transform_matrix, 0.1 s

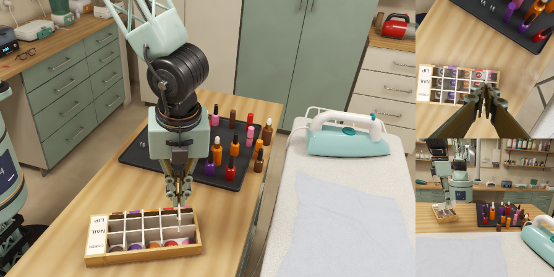R 733 -17 131, -4 8 -100, 91 41 0, 3. Camera 956 -569 729, -22 78 -58, 95 30 4
matrix: -0.409 0.912 -0.039 0.733 0.908 0.411 0.081 -0.017 0.090 -0.002 -0.996 0.131; gripper: 0.003

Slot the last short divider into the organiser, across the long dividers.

matrix: -0.441 0.897 -0.039 0.736 0.894 0.442 0.069 -0.026 0.079 -0.004 -0.997 0.124; gripper: 0.000
